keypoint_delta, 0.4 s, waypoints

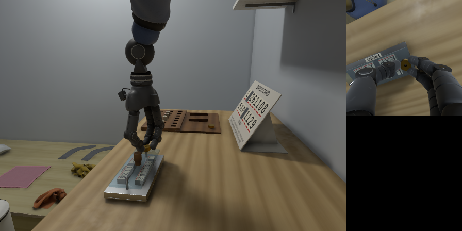R -87 260 607, 0 100 0, 56 0 83, 15, tips 0 -19 176, 15 18 177, -15 19 178. Base. Camera 1122, 0 27 96, 100 1 0

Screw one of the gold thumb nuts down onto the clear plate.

R499500502501501522500501477t500508497i500495498m500494498 B500500500
